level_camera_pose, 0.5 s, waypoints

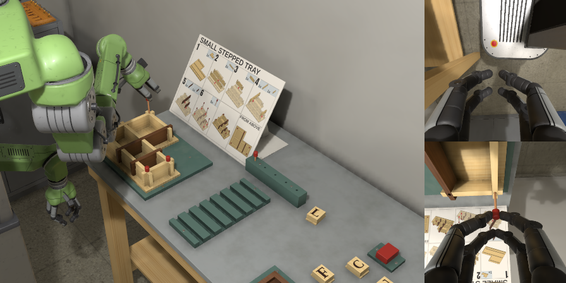R -208 1034 1617, 39 85 34, -64 -2 77, 7, tips 19 -9 145, 18 13 145, -18 5 145, -18 -4 145. L -490 1350 1348, 0 100 0, -82 0 -57, 9, tips 18 13 147, 18 -12 146, -18 -12 147, -18 13 146. Base. Camera 1980, 0 61 79, 100 0 0
R448758654539585534436498577007t500500500i500500500m500500500r500500500 L377837587500600500418500443009t500500500i500500500m500500500r500500500 B500500500

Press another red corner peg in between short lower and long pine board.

R448762654539585534436498577000t500529482i499457469m500459467r500541466 L377837587500600500418500443010r500500501
